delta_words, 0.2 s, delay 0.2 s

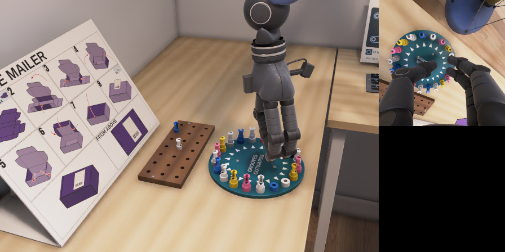R 143 460 649, 8 99 -13, 20 -14 -97, 21, tips 0 -23 176, 15 21 178, -15 21 178. Base. Camera 538, -3 53 85, 100 5 0

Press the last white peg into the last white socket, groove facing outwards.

R left 95 away 43 tipaway 2 ccw 14 tipleft 1 open 1t500499500i500500500m500499499 B500500500
